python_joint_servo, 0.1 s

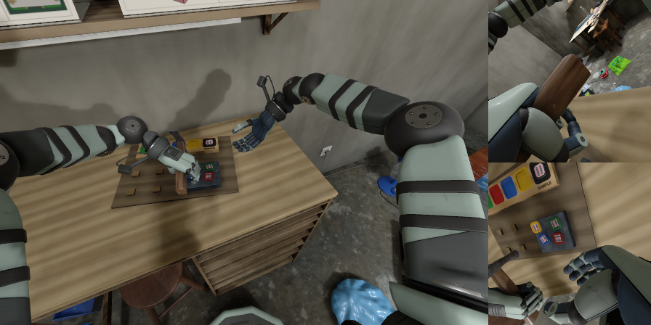R joints 115 24 52 64 21 -71 58, 561 -50 215, -35 93 -9, 15 -4 -99, 44, tips 13 11 104, 17 67 105, 4 67 105, -11 68 102. L joints 120 19 17 77 -50 -63 -76, 483 86 131, -10 -24 -97, 42 87 -26, 0, tips 16 -29 87, 17 -39 87, 5 -33 59, -8 -31 55. Torso joints 678. Base. Head -8 48. Camera 130 -12 590, 66 -9 -74, -14 -99 0
right.servo_j([2.010, 0.419, 0.899, 1.113, 0.362, -1.237, 1.014])
right.gripper.move(0.044)
right.move_thumb(0.013, 0.011, 0.104)
right.move_index(0.017, 0.067, 0.105)
right.move_middle(0.004, 0.067, 0.105)
right.move_ring(-0.011, 0.068, 0.102)
left.servo_j([2.101, 0.328, 0.303, 1.339, -0.869, -1.091, -1.319])
left.gripper.move(0.000)
left.move_thumb(0.016, -0.029, 0.087)
left.move_index(0.017, -0.039, 0.087)
left.move_middle(0.005, -0.033, 0.059)
left.move_ring(-0.008, -0.031, 0.055)
torso.move(0.678)
base.move(0.000, 0.000, 0.000)
head.move(-0.139, 0.837)

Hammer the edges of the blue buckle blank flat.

right.servo_j([2.007, 0.416, 0.898, 1.106, 0.361, -1.240, 1.014])
right.move_index(0.017, 0.068, 0.105)
left.servo_j([2.100, 0.331, 0.309, 1.334, -0.869, -1.099, -1.313])
left.move_thumb(0.016, -0.031, 0.086)
left.move_index(0.019, -0.034, 0.083)
left.move_middle(0.006, -0.033, 0.057)
left.move_ring(-0.008, -0.032, 0.052)
